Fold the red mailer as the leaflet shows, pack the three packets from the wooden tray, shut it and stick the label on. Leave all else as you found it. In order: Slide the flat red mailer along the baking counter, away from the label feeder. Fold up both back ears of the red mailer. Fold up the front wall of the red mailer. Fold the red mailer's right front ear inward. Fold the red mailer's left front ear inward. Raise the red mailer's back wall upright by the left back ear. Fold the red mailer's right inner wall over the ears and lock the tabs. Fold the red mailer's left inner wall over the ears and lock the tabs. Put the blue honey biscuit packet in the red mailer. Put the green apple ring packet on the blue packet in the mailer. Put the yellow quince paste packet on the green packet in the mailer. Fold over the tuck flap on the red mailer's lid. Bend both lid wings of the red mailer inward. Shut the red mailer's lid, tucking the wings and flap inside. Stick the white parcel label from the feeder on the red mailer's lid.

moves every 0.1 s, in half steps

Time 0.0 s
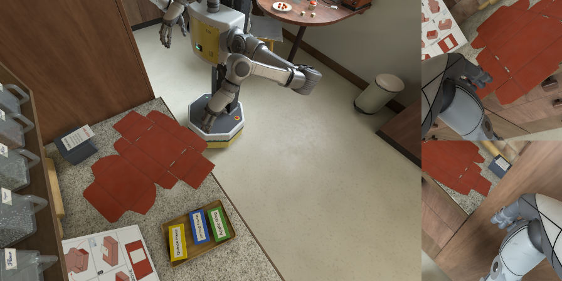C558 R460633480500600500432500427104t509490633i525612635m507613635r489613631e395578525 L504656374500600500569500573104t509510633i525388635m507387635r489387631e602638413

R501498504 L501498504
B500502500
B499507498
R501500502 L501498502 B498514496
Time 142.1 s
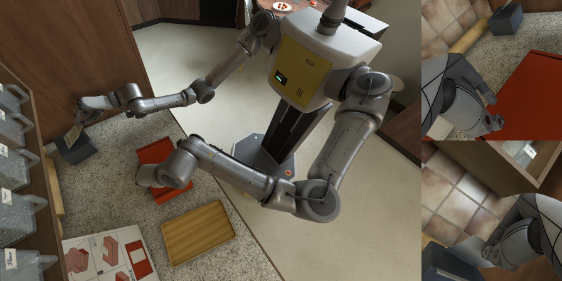C558 R370649366429560463446420472000t518545633i518557636m507548568r489547560e491669430 L454656311501598518600500496009t516467634i517432636m506453581r490457571e565621282

R558416491502502501500t500510497
R590450473505504503500t500510497e528526489
R610486456506506505500t500510497e538538501
R618502450506508506500t500510496e533538519
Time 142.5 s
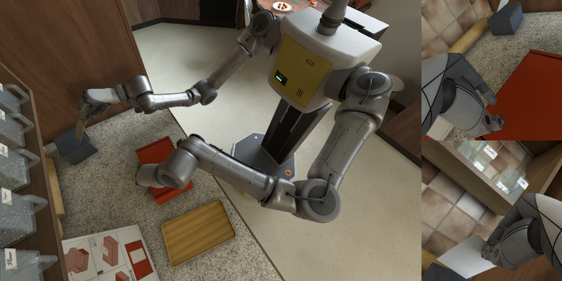C558 R386638362427560467447420471000t518545634i518557636m507548568r489547560e496673430 L454656310501598518600500496009t516467634i517432636m506453581r490457571e565621282

R618506448506506506500t500510496e525530522
R618508450506506505500t500510496e521524515
R620506447506506505500t500510496e514516511
R620506447506506505500t500510497e515512500
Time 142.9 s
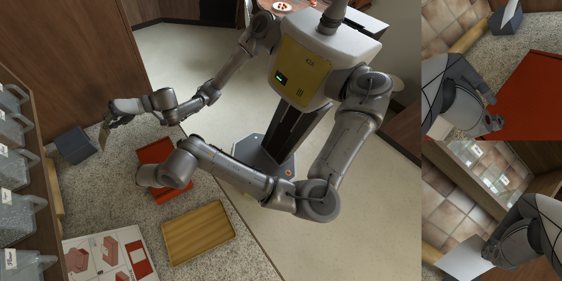C558 R410639351423558473449419471000t518545633i518557636m507548568r489547560e500679434 L454656310501598518600500496009t516467634i517432636m506453581r490457571e565621282

R620506447506506505500t500510497e512506492
R620506447506506505500t500510497e503498489
R618506448506506506500t500510496e492488486 L502498501
R618506448506506505500t500510496e487482477
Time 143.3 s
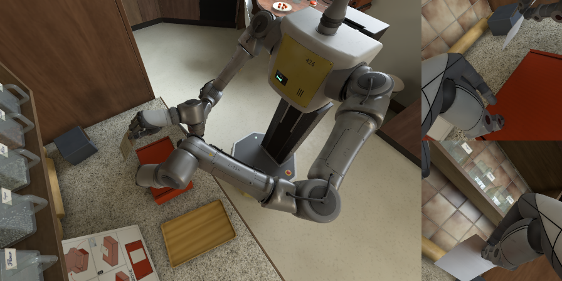C558 R435640341419555479451418470000t518545634i518557636m507548568r489547560e502679432 L454656310501598518600500496009t516467634i517432636m506453581r490457571e565621282

R609506452506504505500t500509496e488478468
R589504463505504503500t500509497e486478469
R561502473t500510497e494482473
R529500487502502499500t500510497
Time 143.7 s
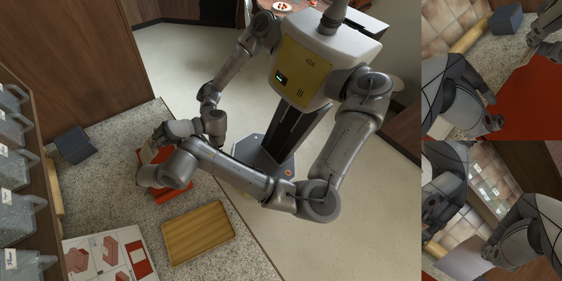C558 R453641333417553483453417470000t518545634i518556635m507548568r489547560e500675427 L454656310501598518600500496009t516467634i517432636m506453581r490457571e565621282

R510500497502500499500t500510496
Rt500510496
Rt500510496
Rt500510497
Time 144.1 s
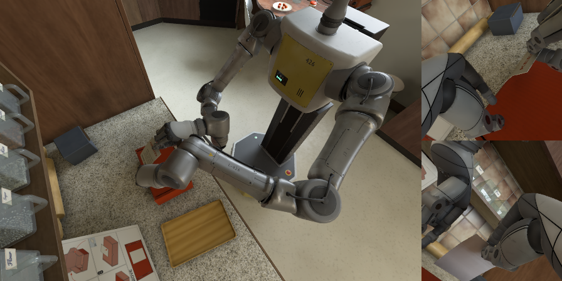C558 R454641333417554484453418469000t518545633i518557635m507548568r489547560e500675426 L454656310501598518600500496009t516467634i517432636m506453581r490457571e565621282

Rt500510497
R501496504t500510497
Rt500510496
Rt500510496
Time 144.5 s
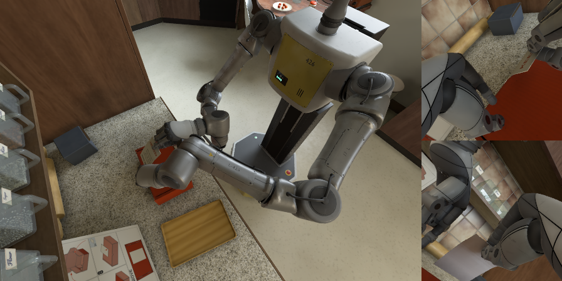C558 R454641333417554484452418469000t518545634i518557635m507548568r489547560e500675426 L454656310501598518600500496009t516467634i517432636m506453581r490457571e565621282

Rt500509496
Rt500509497
Rt500510497
R502508501495500497500t500510497e494498502
R504520499488502493500t500510496e499502502
R502524499488502495500t500510496
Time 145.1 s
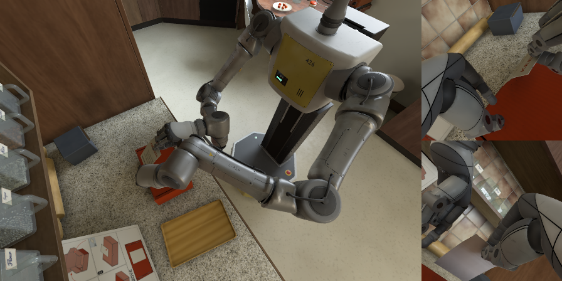C558 R454643332418555482451418472000t518545634i518556635m507548568r489547560e500675427 L454656310501598518600500496009t516467634i517432636m506453581r490457571e565621282

R502522501t500510497 L501498504
R513528509t500510497 L489500524499500498500
R527534515t500510497 L469502551
R531540518t500510496 L460506568e451500544
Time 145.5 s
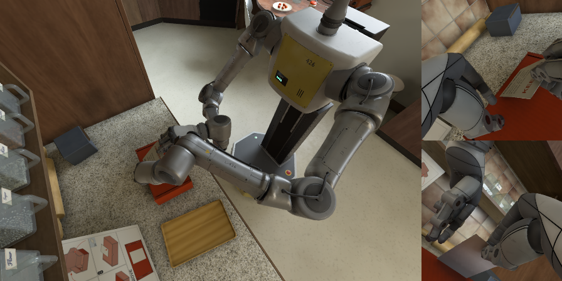C558 R456648333419555481450417474000t518545634i518556635m507548568r489547560e502679429 L452656313501598518600499496009t516467634i517432636m506453581r490457571e561621285

R524542518t500510496 L463514572e455502543
R519542513t499509497i503485494 L474520560499500498500
R512538507t499509497 L486528542500502494500
R507526502t499510497 L496530522500502494500
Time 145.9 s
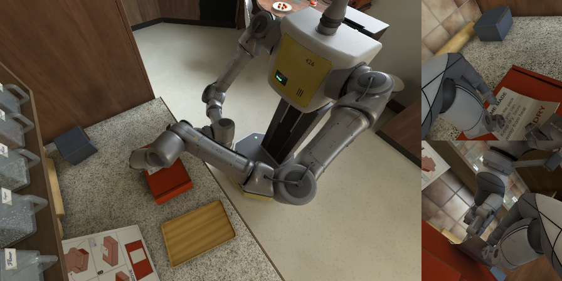C558 R460658336419555481450417475000t518545634i519556636m507548568r489547560e506683433 L445661327504598518600496496009t516467634i517432636m506453581r490457571e553622293

Rt499510497 L500530508
Rt499510496 L504520501500498508500
Rt499510496 L508516500501496516500
Rt500510496i501486494 L508514500500496515500
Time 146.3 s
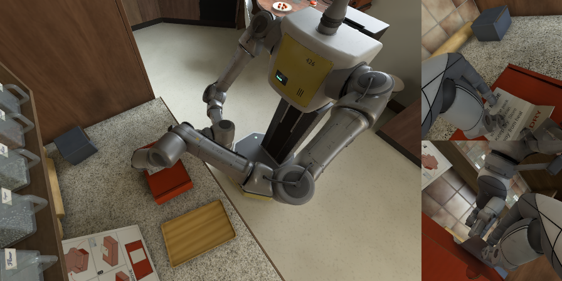C558 R461660336419555481450417474000t518545634i519556635m507548568r489547560e507683434 L445663328501598518600499496008t516467634i517433635m506453581r490457571e555625292

Rt500511496
Rt500511496
Rt500511496 Lt500502500
Rt500509497i502489495
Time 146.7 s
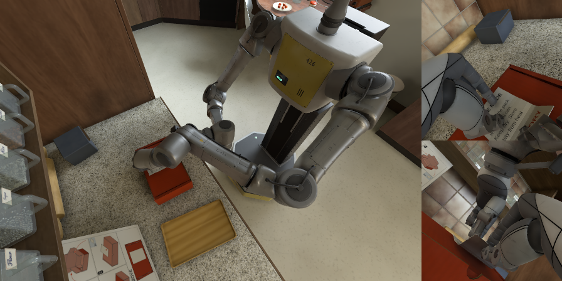C558 R461660336419555481450417474000t518544634i518556635m507548568r489547560e507683434 L445663328497598518600504498008t516467634i517432636m506453581r490457571e556626292

R501492502t500504499i501495498
R501490502t500499500i500501500 Lt500502501
R500490500
R500490500i500501500
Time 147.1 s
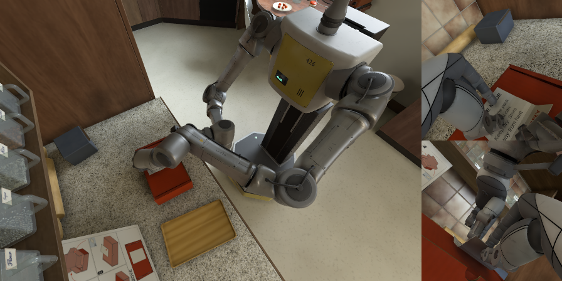C558 R460659336419555481450417474000t517541634i518556635m507548568r489547560e506683434 L445663328497598518600503498008t516467634i517432636m506453581r490457571e556626292

R498490501t500501499i499502500
R498490501t500500499i499503500e491492497 Lt500502502
R498490501t499496499i499507500m500500502r500499502
R498490501t499492499i499510500m500498504r500498506 Lt499503502
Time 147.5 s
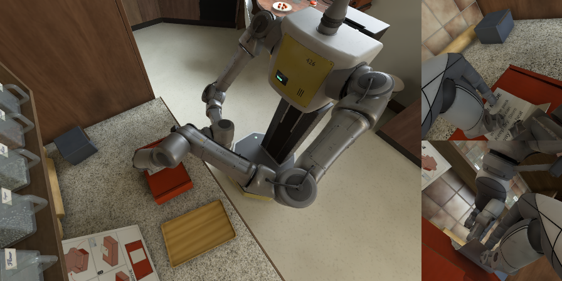C558 R460658335419555481450417474001t516537635i518560635m507549569r489546561e505682433 L445663328497598518600504498008t516466634i517432636m506453581r490457571e556626292

R498492501t499490499i499512501m500499504r500497507
Rt499491499m500499507r500498507 Lt499504501
Ri499504500r500499505 Lt499504500
Rm500501504
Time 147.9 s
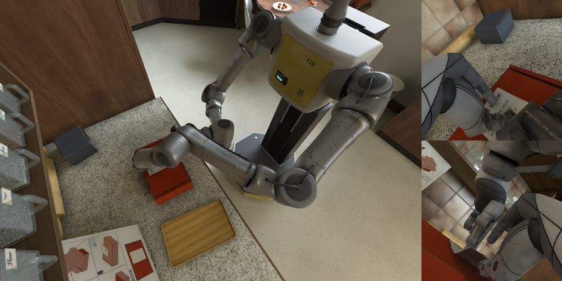C558 R460657335419555481450417474018t514525634i517571636m507547576r489543569e505682433 L445663328497598518600504498008t516466635i517432636m506453581r490457571e556626292

Rm500500502 Lt499504500
R508498506t500501500m500500502r500500501 Lt499504501
R516500512t500502500m500500502
R529498519t500503500m500500502 Lt499504501
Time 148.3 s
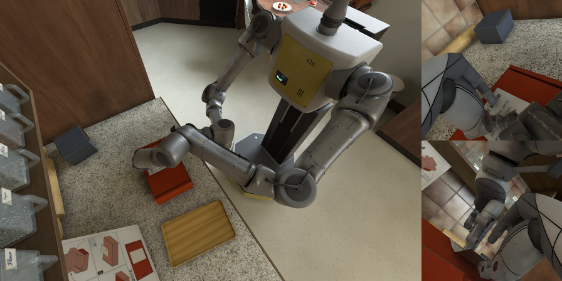C558 R460658336419555481450417475019t514524634i516572635m507547579r489543571e506683433 L445663328497598518600503498009t515468634i517432636m506453581r490457571e556626292

R540496523t501504500
R554494527
R557494531t500503500e520516511 Lt500501500
R548492527e514510506 Lt500501500
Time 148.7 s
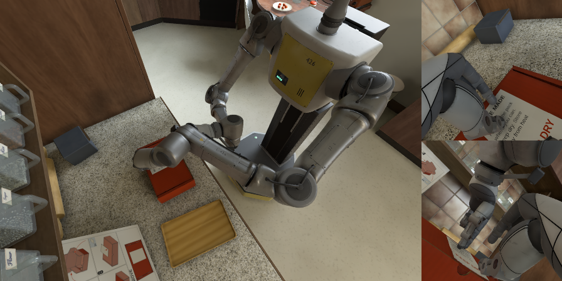C558 R469657340419555481450417475015t515528634i516572635m507547580r489543571e510686436 L445663328497598518600503498011t515469634i517432636m506453581r490457571e556626292

R535492519e509506503 Lt500501500
R520494511 Lt500500501
hold
hold
